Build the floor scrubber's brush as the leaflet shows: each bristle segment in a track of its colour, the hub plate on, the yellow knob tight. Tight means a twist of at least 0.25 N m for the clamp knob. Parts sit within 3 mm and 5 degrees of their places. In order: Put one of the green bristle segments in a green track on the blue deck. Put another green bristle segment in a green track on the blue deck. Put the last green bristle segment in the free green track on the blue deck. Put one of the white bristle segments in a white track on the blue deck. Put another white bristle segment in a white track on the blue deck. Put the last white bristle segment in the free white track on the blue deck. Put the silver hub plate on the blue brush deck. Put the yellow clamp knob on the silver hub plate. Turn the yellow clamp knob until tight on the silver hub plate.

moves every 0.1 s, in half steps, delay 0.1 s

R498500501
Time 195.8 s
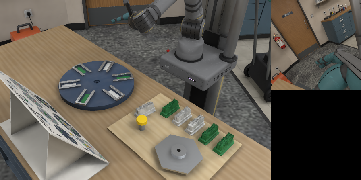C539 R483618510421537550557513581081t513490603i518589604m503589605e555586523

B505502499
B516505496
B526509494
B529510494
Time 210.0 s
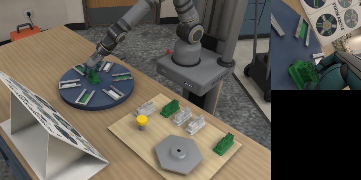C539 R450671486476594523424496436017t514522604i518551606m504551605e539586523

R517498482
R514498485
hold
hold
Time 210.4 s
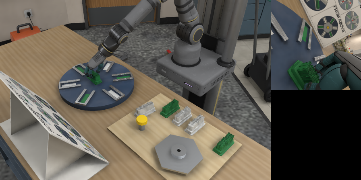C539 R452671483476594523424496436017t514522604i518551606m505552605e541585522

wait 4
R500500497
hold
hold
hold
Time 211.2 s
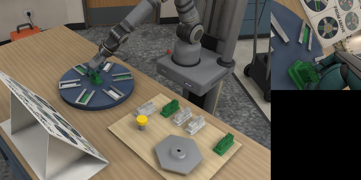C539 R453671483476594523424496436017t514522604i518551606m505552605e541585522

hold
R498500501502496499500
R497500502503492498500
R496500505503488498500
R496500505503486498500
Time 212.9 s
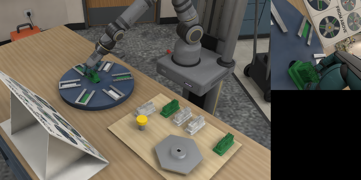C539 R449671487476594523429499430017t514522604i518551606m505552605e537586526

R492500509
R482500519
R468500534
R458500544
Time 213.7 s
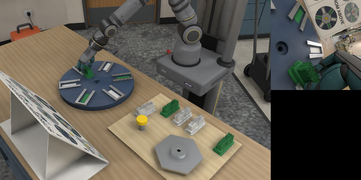C539 R440671497476594523429499430017t514522604i518551606m505552605e531588532

R473500528
R482500519
R488500511t503538481m499490496
hold
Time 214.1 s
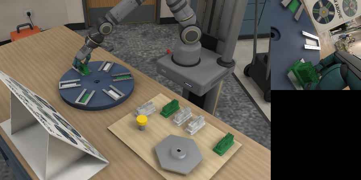C539 R436671500476594523429499430017t514522604i518551606m505552605e529589535

R497500502
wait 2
Rt502530489i499477489m501492497
R498498501t500511497i500492497m500497499
Rt500499500i500501500m500501500
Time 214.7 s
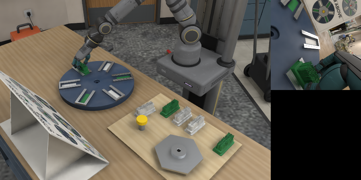C539 R436671500476594523429499430017t513522605i517551606m504552605e529590535

R500494500
R500478500t500499500i500502500m500502500
R503460498499504498500t500499500i500502500m500502500
R510438487496514495500t500496499i500507499m500505499
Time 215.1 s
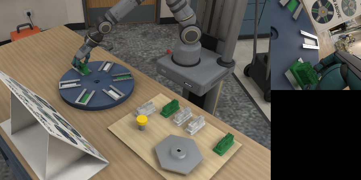C539 R436668501476594523428499430023t513519605i518554606m503554606e530589535

R524426475492528493500t500492499i500511499m500510499
R544436452488538491500t500494500m500509500
R564452435486544491500t499497500i500505500
R578470424484546489500
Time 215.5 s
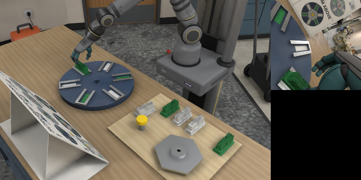C539 R442659495484596521418499443039t513513604i518564605m503564605e537585530

R586480421483548490500t500501500
R591486422484548492500
R594488422482548493500
R595490424484548495500
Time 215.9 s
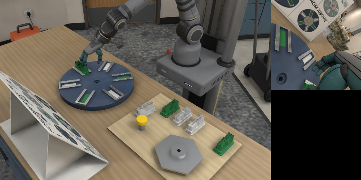C539 R456656482493599515406499466039t513514604i518565605m503564605e545583527

R598492427482548496500
R600494430482548496500
R601496432480548497500
R604500435482548499500
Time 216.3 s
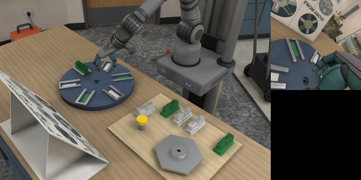C539 R470655472498600508401499488038t513514604i518565605m503564605e550582526

R605502437480548500500
R606502438481548502500
R607504440481548502500
R610508443482548503500
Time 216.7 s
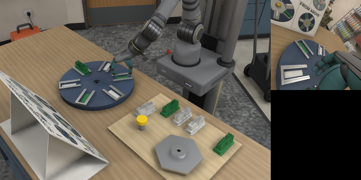C539 R489655460498600497402499518038t513514604i518565605m503564605e554582524

R609508446481548504500
R612510449482548506500
R613512451482548506500
R614514452483548508500
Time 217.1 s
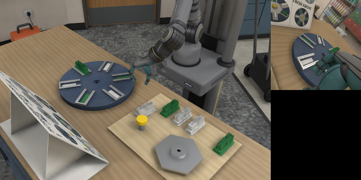C539 R505657453494599488408499540038t513514604i518565605m503564605e555582521

R614516452484546509500e499518448
R615516454484546509500
R613516458486546511500
R601516465487540510500
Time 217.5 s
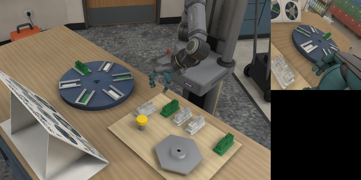C539 R523659445485597482421499562038t513514604i518565605m503564605e555585513

R583514471492534509500
R554510482494522505500
hold
hold
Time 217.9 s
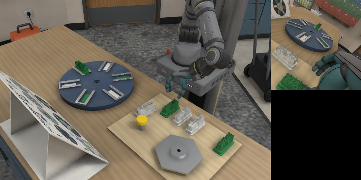C539 R535661441478596481433499574038t513514604i518565605m503564605e557589505

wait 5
R496498501
hold
hold
hold
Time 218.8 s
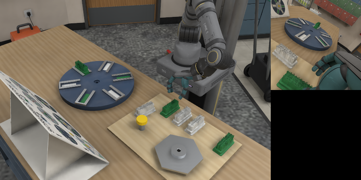C539 R536661440478596481434500575038t513514604i518565605m503564605e557589504

hold
R488516494500498500500
R479534488500496500500
R476554485500494500500
R478562487500494500500
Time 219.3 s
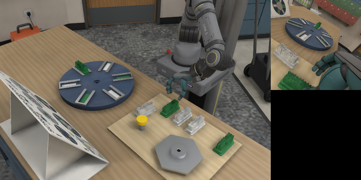C539 R535663440478595480433500575038t513514604i518565605m503564605e557590503

R484560492
R490550497
R496534501
hold
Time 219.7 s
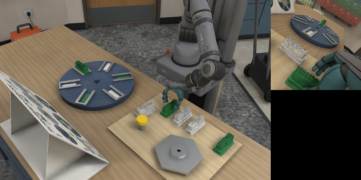C539 R532672438478596480432500573038t513514604i518565605m503564605e555593499

hold
hold
hold
Rt500503500i500497500m500497500
Rt500505500i500495500m500495500
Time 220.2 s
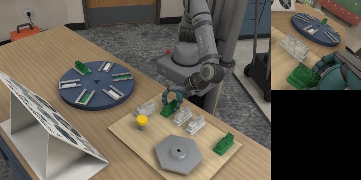C539 R532675438478595480431500573037t513514604i518564605m503564605e555593498

Ri500495500m500495500
Rt500504500i500495500m500495500
Rt500504500i500495500m500495500
Rt500504500i500495500m500495500
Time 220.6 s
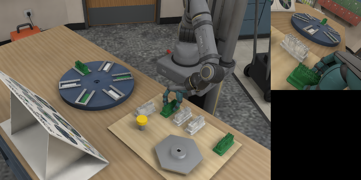C539 R532675438478595480431500573027t513519604i518558605m503558605e555593498

Rt500504500i500495500m500495500
Rt500504500i500495500m500495500
Rt500499500i500497500m500500499
Rt501514496i500492497m500495498
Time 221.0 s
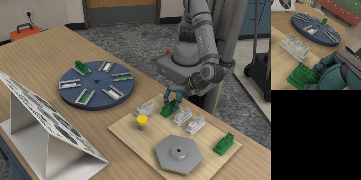C539 R532675438478595480431500573021t513520605i518553606m503554606e555593498

Rt503529489i499483493m501491496
Rt504539481i499477489m501487495
Rt504537482i499477489
Rt504537481i499475488m500487494
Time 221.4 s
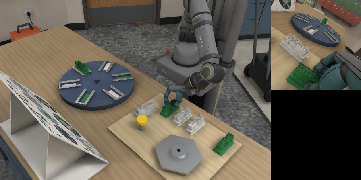C539 R532675438478595480431500573017t513523604i517552605m504553605e555593498

hold
R498496501
R498472501500498500500
R496442501500496500500
R479412506500492500500
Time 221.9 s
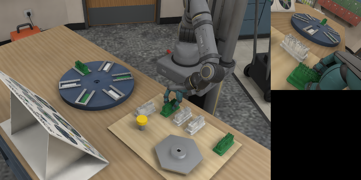C539 R532674438478596480431500573016t513524604i518553605m504553605e555593499

R458400514498486501500
R425416526500482500500
R397440536500480500500
R378464544500480500500
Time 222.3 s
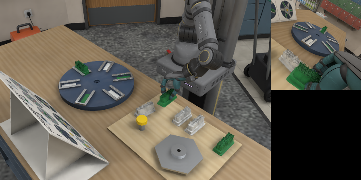C539 R525659440480595478426500567017t513524604i518553605m503553605e555587509

R369474548500480500500
R368480554500480500500
R366484558500480500500
R369488562498480501500
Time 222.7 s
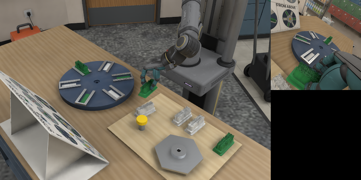C539 R505655447483596476419500559017t513524604i519553605m503553605e554584517

R371490564498480501500
R373492567498482501500
R373496570500482500500
R375500573500480500500
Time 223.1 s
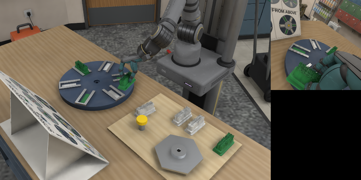C539 R487654455485595474414500551017t513524604i519553605m503553605e553583521

R377504576501480502500
R381508581500480503500
R385516580498480501500
R404542569498480501500
